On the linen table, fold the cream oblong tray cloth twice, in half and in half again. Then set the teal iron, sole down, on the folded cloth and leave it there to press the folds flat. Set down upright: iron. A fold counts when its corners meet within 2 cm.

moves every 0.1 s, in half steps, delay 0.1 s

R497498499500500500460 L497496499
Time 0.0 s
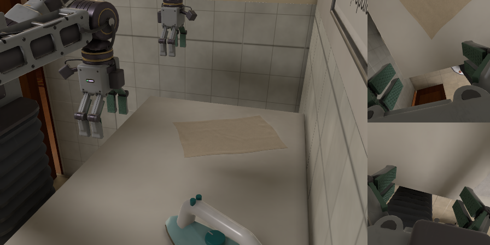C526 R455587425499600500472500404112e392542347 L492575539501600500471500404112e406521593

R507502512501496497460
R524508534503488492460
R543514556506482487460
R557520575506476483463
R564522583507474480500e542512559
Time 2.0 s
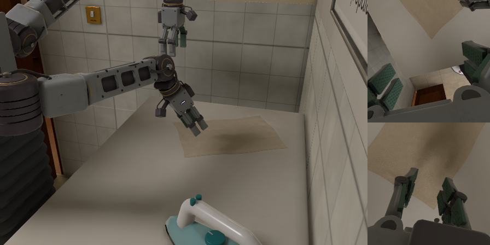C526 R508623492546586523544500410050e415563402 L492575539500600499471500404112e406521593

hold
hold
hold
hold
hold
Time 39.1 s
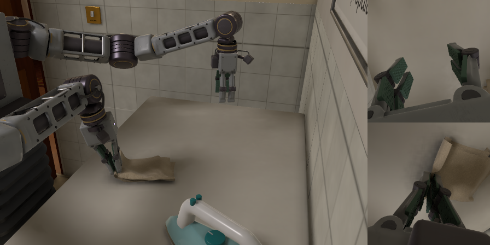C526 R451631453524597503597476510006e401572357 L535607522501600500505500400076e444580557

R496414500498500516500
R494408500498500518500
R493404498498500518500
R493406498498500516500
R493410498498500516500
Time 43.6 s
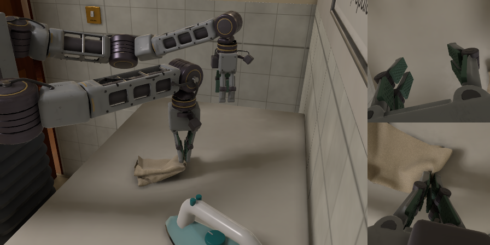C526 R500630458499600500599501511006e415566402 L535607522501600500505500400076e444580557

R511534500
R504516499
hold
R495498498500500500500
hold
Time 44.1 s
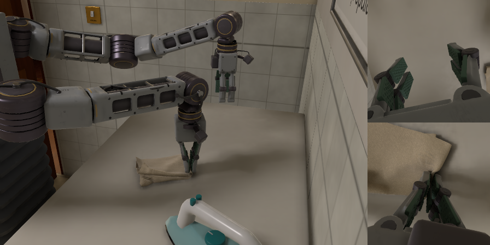C526 R503636459500600500599500511006e414570410 L535607522501600500505500400076e444580557

hold
hold
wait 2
R492494497
hold
hold
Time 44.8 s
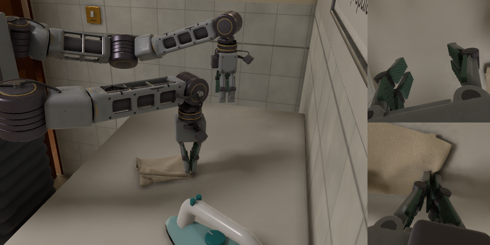C526 R503636459500600500599500511006e414570411 L535607522501600500505500400076e444580557

hold
R493498498502500499540
hold
R495496498500500500500
hold
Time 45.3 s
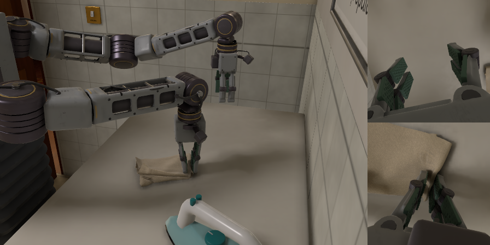C526 R503637459500600500599500511023e414570409 L535607522501600500505500400076e444580557

hold
hold
R493488498
R492474497
R492450495500506500500
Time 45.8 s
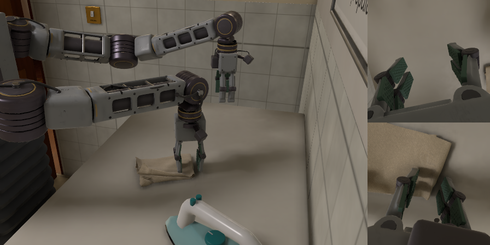C526 R503635459500600500599500511046e414570410 L535607522501600500505500400076e444580557

R487426494500516500500e503464490
R476428492500530500500
R465454488500546500500
R462476485500556500500
R460490485500560500500
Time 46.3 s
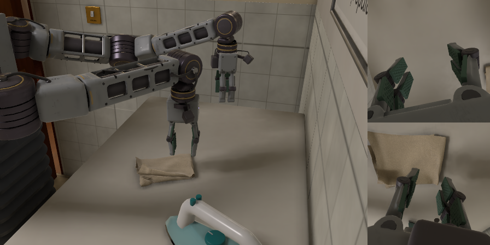C526 R498621457501600500599499483046e415563400 L535607522501600500505500400076e444581557

R460498485501562502500
R461498487501560502500
R463496487500560500500e494504468
R461496487502560499500e493502464
R460496485503560501500e495502470
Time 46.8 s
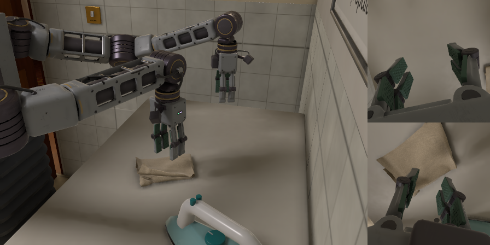C526 R488620453501600500573499432046e413565386 L535607522501600500505500400076e444580557

R460498485501560502500
R463498487501560502500
R463500488501560502500
R468502489500552500500
R475510490500536500500
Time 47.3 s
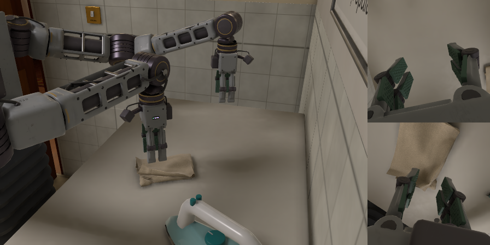C526 R478621450500600500524500403046e410566376 L535607522501600500505500400076e444580557

R484510493500522500500
R492504497
hold
hold
hold
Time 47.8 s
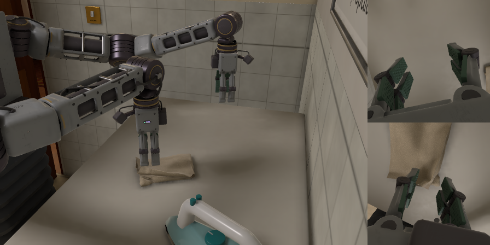C526 R476623449501600500511500401046e409568373 L535607522501600500505500400076e444580557

hold
R499496498
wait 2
R497498499
hold
R497502499e502498506
R492524501500496500500e502506506
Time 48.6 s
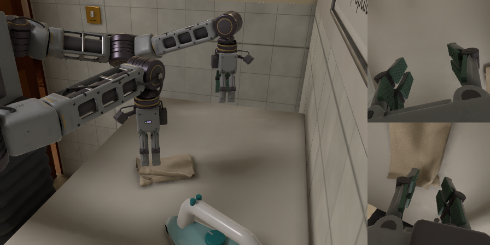C526 R476623449500600500511500401046e409568373 L535607522501600500505500400076e444580557

R487546501500492500500
R489546500
R495532498
R497514499
R497502499
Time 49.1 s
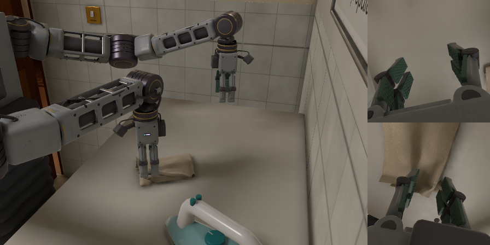C526 R475633450500600500514500401046e409572373 L535607522501600500505500400076e444580557

hold
hold
R497496499500500500460
R497496499500500500460
R497496499500500500460
R497496499500500500490
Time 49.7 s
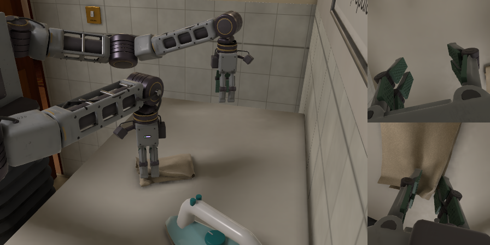C526 R475633450500600500514500401027e409572373 L535607522501600500505500400076e444580557

R497496499500500500495
hold
hold
hold
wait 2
R497498493509498501500
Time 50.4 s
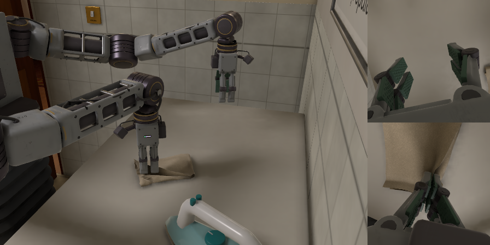C526 R475633450500600500514500401002e409572373 L535607522501600500505500400076e444580557

R499498487517494504500
R502500482524492506500
R504502481529492508500
R505500479531490507500
R504500481530490506500
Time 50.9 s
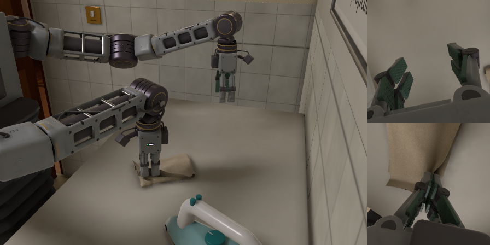C526 R476634447495599516519517403002e405576367 L535607522501600500505500400076e444580557

R503500480530490506500
R504498481530490506500
R502498484526492505500
R500498489518496502500e497510497
R498498494509498501500
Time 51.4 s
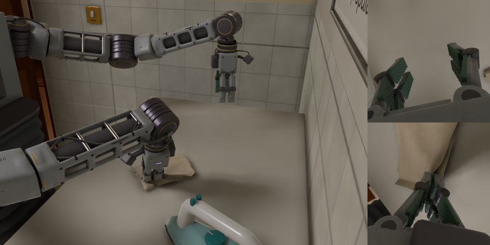C526 R478634442487590542526544414002e401584362 L535607522501600500505500400076e444580557

hold
hold
hold
R497496499500500500516 L480500482497498497460
R497494497 L460504464496496495460
